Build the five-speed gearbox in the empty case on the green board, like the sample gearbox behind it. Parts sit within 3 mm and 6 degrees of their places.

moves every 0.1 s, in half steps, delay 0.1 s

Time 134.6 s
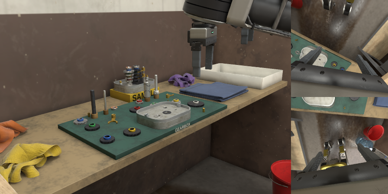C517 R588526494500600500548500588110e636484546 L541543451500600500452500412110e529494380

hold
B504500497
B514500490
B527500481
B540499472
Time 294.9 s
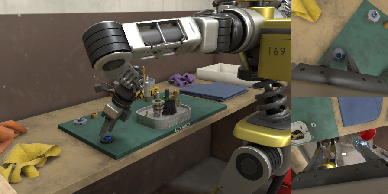C517 R590526558500600500572500570110e656498574 L462597466454587520539500592040e479516392

L500506500e501508503
hold
hold
hold
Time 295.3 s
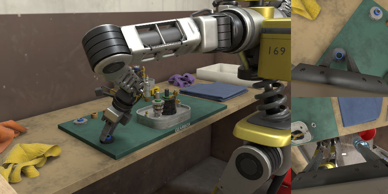C517 R590526558500600500572500570110e656498574 L462600466454587520539500592040e479518392

L500500500500500500460
hold
hold
hold
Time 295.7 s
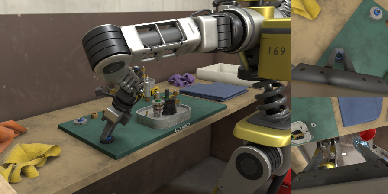C517 R590526558500600500572500570110e656498574 L462600466454587520539500592024e479518392

L500498500
L500484500
L501466503
L510446512
L518432526
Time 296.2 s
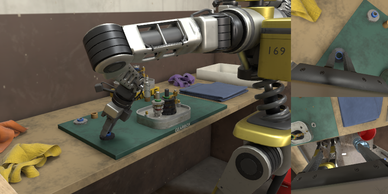C517 R590526558500600500572500570110e656498574 L463595466454587519539500592024e480517391

L532430544500502500500
L544436559500504500500
L553446569
L558456573500504500500e456482599
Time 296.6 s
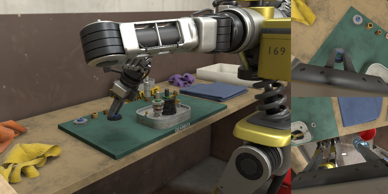C517 R590526558500600500572500570110e656498574 L469582475454587520540500592024e477515396

L560460574500504500500e464476606
L563460571500506500500e473476610
L567460566e481480611
L570460563500504500500e492476612
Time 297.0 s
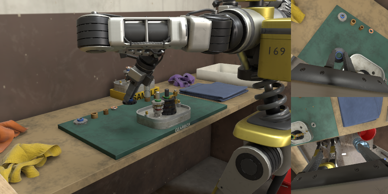C517 R590526558500600500572500570110e656498574 L483572492455587521543500590024e469511418

L576462559500506500500
L577460555
L581460552500504500500
L582468548
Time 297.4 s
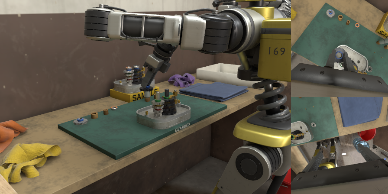C517 R590526558500600500572500570110e656498574 L499564504455587523546500589024e469506442

L579482545502504501500
L572500542e538494591
L550520527
L525530514
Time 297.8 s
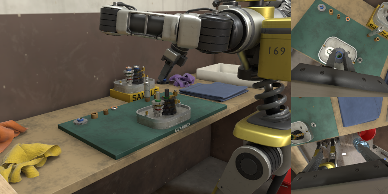C517 R590526558500600500572500570110e656498574 L515561513455586524548500588024e476504464

L507526505
L502512501
hold
L500500500
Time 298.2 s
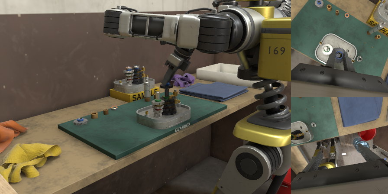C517 R590526558500600500572500570110e656498574 L517566514456586524548500588024e478506469

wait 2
L501506498
L501516498
L502524501
L502526501
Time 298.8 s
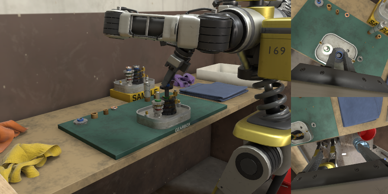C517 R590526558500600500572500570110e656498574 L517567514456586524548500588024e478507469

L500526500
L500522500
L500520500
L500516500
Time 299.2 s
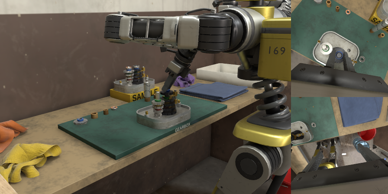C517 R590526558500600500572500570110e656498574 L517573514456586524548500588024e478511470

hold
hold
L500500500
hold
L500500500498500499510
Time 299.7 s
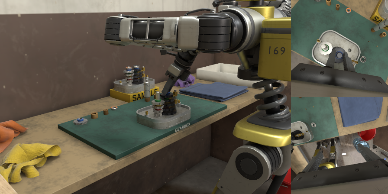C517 R590526558500600500572500570110e656498574 L517575514456586524548500588024e478512470

L500500500498500499508
hold
hold
L500498500
L500480500
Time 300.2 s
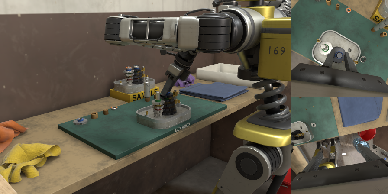C517 R590526558500600500572500570110e656498574 L517575514456587523548500588032e478512470

L498464499
L485460499
L467468498500500500508
L437486497500502500500
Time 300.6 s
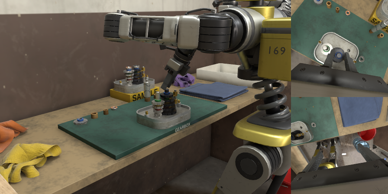C517 R590526558500600500572500570110e656498574 L517570514456587524548500588032e477509468

L411500498500506500500e464490414
L396512497500508500500e465496401
L392518497500510500500e473504402
L393522496500512500500e483508410
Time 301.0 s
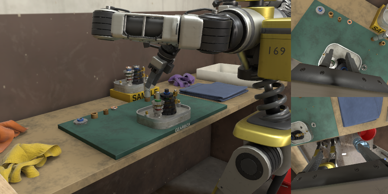C517 R590526558500600500572500570110e656498574 L499568513457587525551500586040e471507452

L393524496502514501500e488510412
L394524496502514501500e493512422
L394526496500514500500e499512442
L394528496500514500500
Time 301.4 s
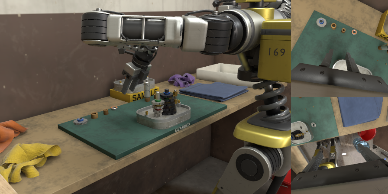C517 R590526558500600500572500570110e656498574 L476573513460587529559500581040e468509433

L394530496500516500500
L394530496500514500500
L396530497499512502500
L398534498501510503500
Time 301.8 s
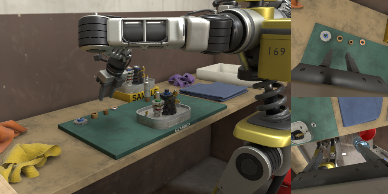C517 R590526558500600500572500570110e656498574 L454580512464587533567500574040e468512425

L401536497500508500500e499510508
L418536497500506500500
L439534498
L468526501
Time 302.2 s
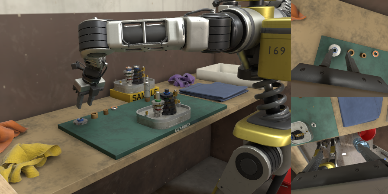C517 R590526558500600500572500570110e656498574 L433587511465587535571500570040e468514426

L489514502
L500506500
hold
L500500500
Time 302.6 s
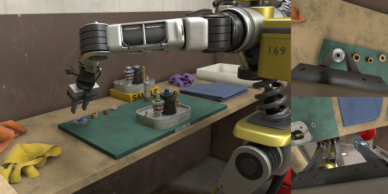C517 R590526558500600500572500570110e656498574 L429591511465587536571500570040e468516428

hold
L500502500
L502512501
L502524501
L502534501
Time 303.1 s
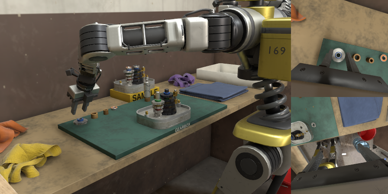C517 R590526558500600500572500570110e656498574 L429593511465587536572500570040e468517428

L500538500
L500528500
L500516500
L500506500
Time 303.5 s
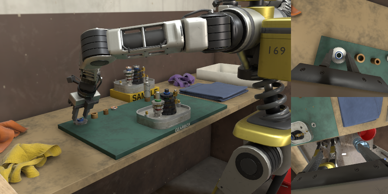C517 R590526558500600500572500570110e656498574 L429599511465587535571500570040e468520430

hold
hold
L500500500500500500460
hold
hold
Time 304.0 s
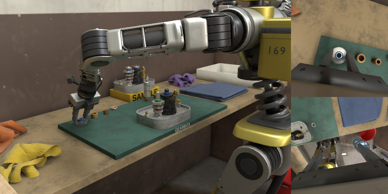C517 R590526558500600500572500570110e656498574 L429600511465587536571500570031e468521430

hold
L500496500
L503482499
L506462500
L528442500
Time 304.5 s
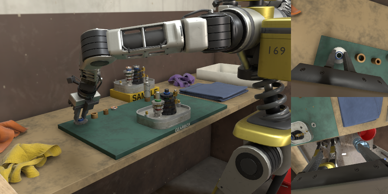C517 R590526558500600500572500570110e656498574 L429599511465587535571500570024e468520429

L553434496500496500500e499464474
L576434492500492500500
L591442492500490500500
L599450493500488500500
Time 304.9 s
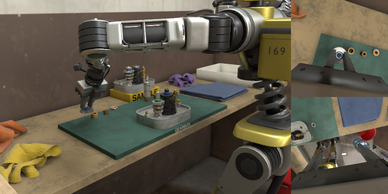C517 R590526558500600500572500570110e656498574 L439586510464587535570500572024e468514424

L601454493500486500500
L603458492500486500500
L606462491500486500500e499484521
L606466491500484500500e497480535
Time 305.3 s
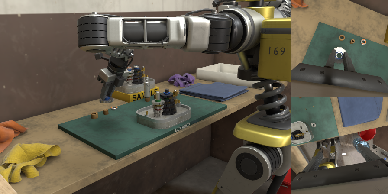C517 R590526558500600500572500570110e656498574 L460576509461586531563500578024e468511423

L606468491498484499500e498482551
L607468494501486498500e502484563
L608470492501486498500e505482572
L608474492500488500500
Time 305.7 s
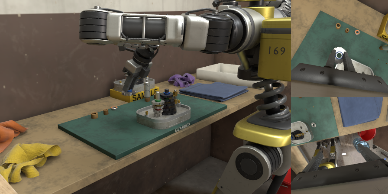C517 R590526558500600500572500570110e656498574 L483569507458586527554500584024e468507432

L603478492500492500500
L586492494
L562502496498498499500
L535508498
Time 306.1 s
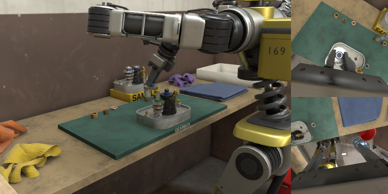C517 R590526559500600500572500570110e656498574 L503564505456586525548500588024e470505449

L513506501
hold
hold
L500500500
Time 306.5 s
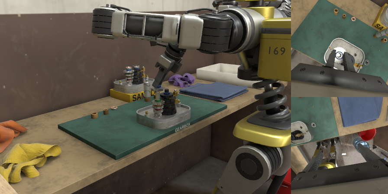C517 R590526558500600500572500570110e656498574 L508566505456587524548500588024e472505454

hold
L500502500
L500506500
L500514500
L500522500
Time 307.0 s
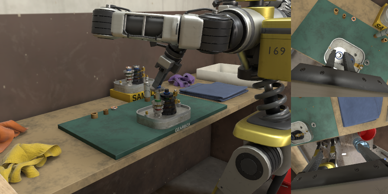C517 R590526558500600500572500570110e656498574 L508566505456587524548500588024e472506454

L500526500
L502526501
L502524501
L501522498e502506505
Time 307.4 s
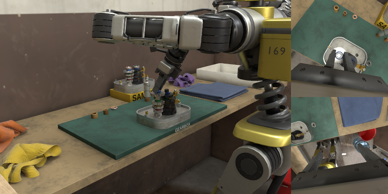C517 R590526558500600500572500570110e656498574 L508572505456587524548500588024e472509455

L501516498
L500508500
hold
hold
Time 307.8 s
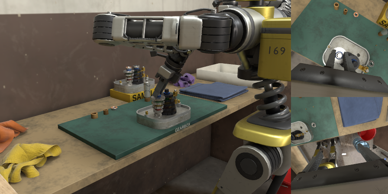C517 R590526558500600500572500570110e656498574 L508575505456587524548500588024e472511456

L500500500500500500510
L500500500500500500508
hold
hold
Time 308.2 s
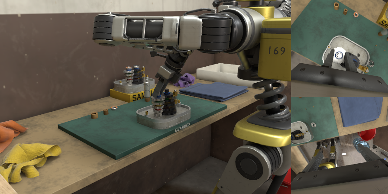C517 R590526558500600500572500570110e656498574 L508575505456587524548500588032e472511456

L500498500
L500482500
L500466500
L502456505
L504458517500500500512
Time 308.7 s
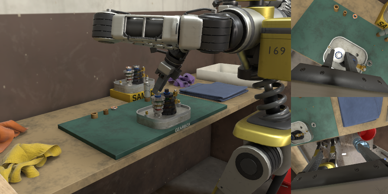C517 R590526558500600500572500570110e656498574 L508571505456587524548500588032e472509455

L512476543500502500500
L519496567
L526516585500504500500
L532528591500506500500e536514574
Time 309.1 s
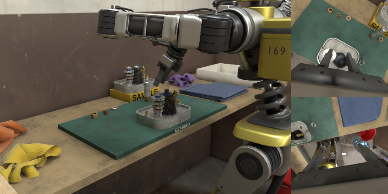C517 R590526558500600500572500570110e656498574 L511567515456587524549500587044e474506462

L539534588502506501500e543516574
L550536581502506501500e551522575
L561536577501508498500e555526570
L565538570501508498500
